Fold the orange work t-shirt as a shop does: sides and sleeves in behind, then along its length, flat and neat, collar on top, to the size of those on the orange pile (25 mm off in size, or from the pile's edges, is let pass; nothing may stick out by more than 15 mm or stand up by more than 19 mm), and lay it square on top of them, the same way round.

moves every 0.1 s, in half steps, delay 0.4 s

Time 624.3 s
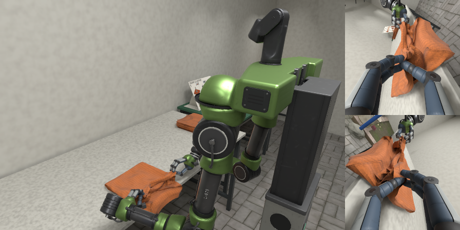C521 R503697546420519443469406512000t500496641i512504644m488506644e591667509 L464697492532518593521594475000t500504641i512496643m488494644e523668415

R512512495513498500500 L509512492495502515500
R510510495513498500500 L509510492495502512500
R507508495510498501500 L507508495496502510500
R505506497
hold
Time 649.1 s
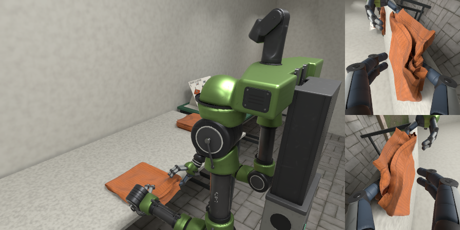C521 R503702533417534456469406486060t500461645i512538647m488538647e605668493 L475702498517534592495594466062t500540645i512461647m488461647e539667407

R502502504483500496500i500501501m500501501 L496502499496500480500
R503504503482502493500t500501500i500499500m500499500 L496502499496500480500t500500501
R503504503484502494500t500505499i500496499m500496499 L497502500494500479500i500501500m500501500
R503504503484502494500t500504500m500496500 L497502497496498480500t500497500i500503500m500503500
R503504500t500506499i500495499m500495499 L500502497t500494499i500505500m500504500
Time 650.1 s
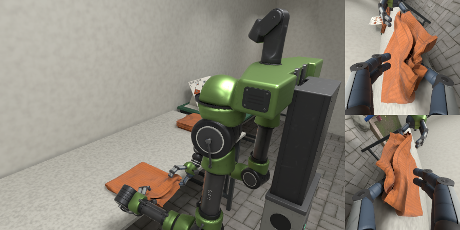C521 R503703535418529451462408508041t500471645i512529646m488529646e599668499 L472703498525534591521589460047t500532645i512468647m488468647e530668413

R504504498506500502500t500498502i500500501m500499501 L505504497501502508500t500503502i500499501m500500501
R504502495510498501500t500504500i500497500m500497500 L505504497501502514500t500497500i500503500m500503500
R504502495514498499500t500513496i500490498m500490498 L507502495501502517500t500501501i500501501m500501501
R502500494517496499500t500500501i500499500m500500501 L507502495501502517500t500495499i500504500m500503500
R502502494517496499500t500504499i500497499m500496499 L508502497501502517500t500499500i500502500
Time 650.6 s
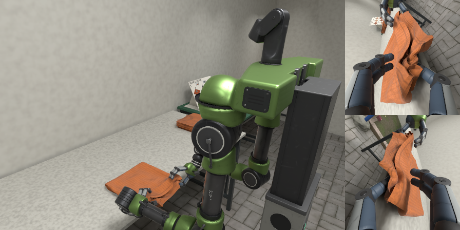C521 R504705535418529451463407507030t500477645i512524646m488524646e599668498 L473704497525533591519590462032t500524644i512475646m488475646e531668412

R502502494517496499500t500509497i500493498m500492498 L507504498500502518500t500495499i500504499m500504499
R503502497517498499500t500515494i500489497m500488496 L507504498498502517500t500488496i500510497m500510497
R503502497516498500500t500514494i500489497m500488496 L505504497498502517500t500500501i500501500m500501500
R503502497516500500500t500509497i500492498m500492498 L504502498497502516500t500493498i500507499m500507499
R502502494514500499500t500504500i500496500m500496500 L504502498497500516500t500485494i500513496m500513496
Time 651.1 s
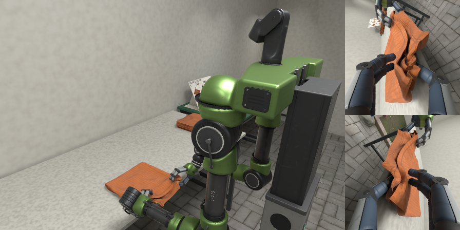C521 R504705534419535452462407497020t500482644i512519645m488519646e601668497 L474705497522535591509592462028t500522645i512478646m488477646e534668410

R503502497514500499500t500502500i500498500m500497500 L504502498497500516500t500476489i500519493m500519493
R503500497514500499500t500501501 L505504497495500515500i500516494m500516494
R503502497513500500500t500500501i500499500m500498500 L504502498497500513500t500485493i500513495m500512495
R503502497510500501500 L503502497496500510500m500513495
R503502497509500502500t500502500i500498500 L501502498t500484492i500513495
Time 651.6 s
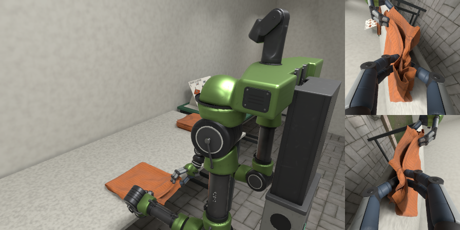C521 R504706534420540456462409486001t500493641i512511644m488510644e603668495 L474706497519540590497592460005t500510642i512488644m488488644e537668408

R504500498509500502500t500501500i500498500 L503504497498500506500
Rt500500501i500499500m500499500 L501502498
R501500498t500499501i500500501m500500501 Lt500484493m500512496
R501500498t500498501i500501501 Lt500485493i500512495
Rt500501500i500499500m500499500 Lt500481490i500515494m500515494
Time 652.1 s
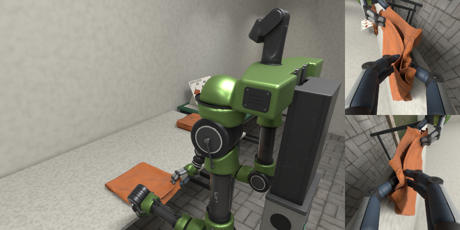C521 R505707533420543459462410479002t500492643i512511645m488510645e605668493 L475707496516543589490590458004t500510642i512489644m488489644e539667406

Rt500506498i500495498m500494498 Lt500476486i500520491m500520491
Rt500512494i500490496m500490496 Lt500475485m500520490
Rt500521488i500482492m500482491 Li500521490
Rt500526483i500478489m500478488
Rm500478488
Lm500520490
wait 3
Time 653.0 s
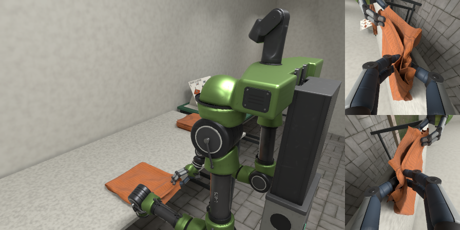C521 R505707534419544460462410477000t500494642i512509644m488508645e606667492 L475707496515544589489590457004t500510642i512490644m488489644e540667406

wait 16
R503494497496500502500 L504496495503500497500
R505490497492500503500 L505492494505500494500
R507488495488500505500 L507488492509500492500
R508486497486500507500 L507484492511500491500
R507484495485500508500 L507482492512498489500
R507482495485500508500 L507482492510498488500
R507480495485500508500 L505482494512498486500
R505480497485500508500 L505480494513500488500
R505478497485502508500 L505478494513500488500
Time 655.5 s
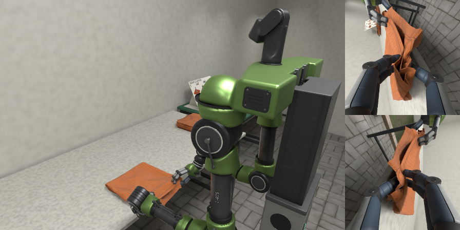C521 R505705533418539457465408483000t500494642i512509644m488508645e606667492 L476705495517539591494592462004t500510642i512490644m488489644e540667406

R504478498484502510500 L504476495513500488500
R504476498482502508500 L504476495512498486500
R503474500482502508500 L503474497513498485500
R503472500482504508500 L501472498513496485500
R501470498482504508500 L500470500513496485500
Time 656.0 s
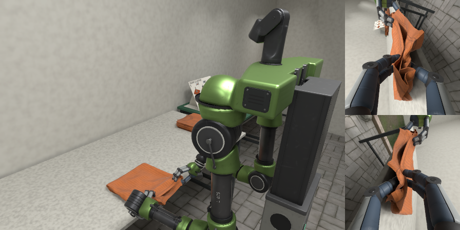C521 R506701532416529454471405494000t500494642i512509644m488508645e605667492 L476701494519529594503595470004t500510642i512489644m488489644e541667406

R500468500481504507500 L501470498513494485500
R500466500481504507500 L500468497513494485500
R499466502481506507500 L501466498513494485500
R497464500482506508500 L500464500513494485500
R496462502481506507500 L500462500514494483500
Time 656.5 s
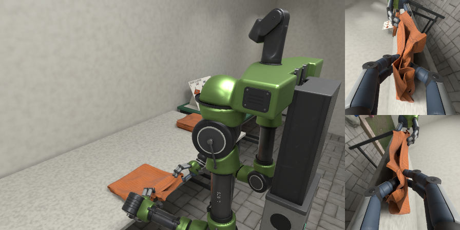C521 R506695532413517453477403509000t500494642i512509644m488508645e604668492 L477695494519517597515597480004t500510642i512489645m488489644e541667407

R496460502481506507500 L497460500514494483500
R496458502479506509500 L499458502514494483500
R496458502481506510500 L499458502513494482500
R496458502481506510500 L500456500513494482500
R497456503481506507500 L499456502512494484500
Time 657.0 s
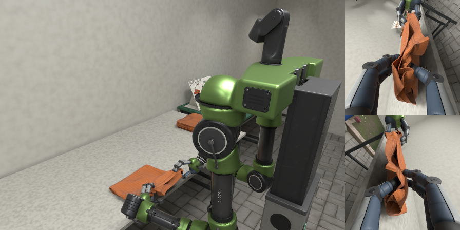C521 R506687533411506455482404523000t500494642i512509644m488508645e603668492 L476687494516505599527596491004t500510642i512489645m488489644e542667407

R497454503480508504500 L499454502512494484500
R496452502482508503500 L497452503509492484500
R495450503483508501500 L496450502507492482500
R493448505483508501500 L495448503506492484500
R493446505483510501500 L495446503506492484500
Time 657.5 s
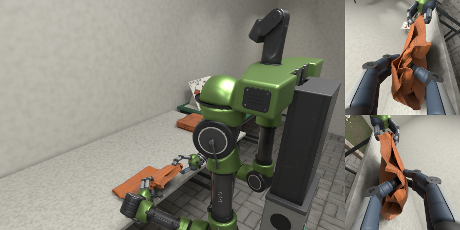C521 R504679533409496459488407536000t500494642i512509644m488508645e603668492 L476679495512496599538593499004t500509641i512489645m488489644e542667408

R492444506483510501500 L495444506506490484500
R492444503483510501500 L495444506506490484500
R492444503483508501500 L495444506506490484500
R493444505483508501500 L493444505506492484500
R493444505483508501500 L493446505506492484500
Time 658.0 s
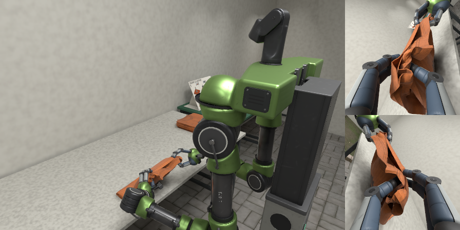C521 R503668535406490466491413548000t500494642i512509644m488508645e603668492 L474668496505490599548587506003t500509641i512489645m488489644e542667408

R493446505486508501500 L493446505505492485500
R495448503486508501500 L496448505505492488500
R495450503489508501500 L497448503504494490500
R496450502492508501500 L497450503504494493500
R495452503493506502500 L496450502504494493500
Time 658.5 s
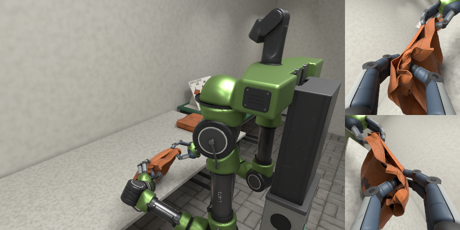C521 R501656536405487473495419559000t500494642i512509644m488508645e603668493 L472657498497486599558581513003t500509641i512489645m488489644e542667408

R496452502493506502500 L495452503502494494500
R497452503493506502500 L497452503502494494500
R497454503494506500500 L497454503502494494500
R497456503494506500500 L499456502502494494500
R496456502494504500500 L497456500502496494500
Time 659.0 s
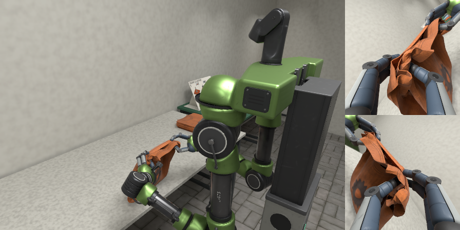C521 R499646537403485480498424565000t500494642i512509644m488508645e602668494 L471646499491484598562576518003t500509641i512489645m488489644e541667408

R497458500494504500500 L499458502502496494500
R497458500494504500500 L497460503502496494500
R499462502494506500500 L499462502502496494500
R499464502494504500500 L499464502502496494500
R500474500496504502500 L500474500
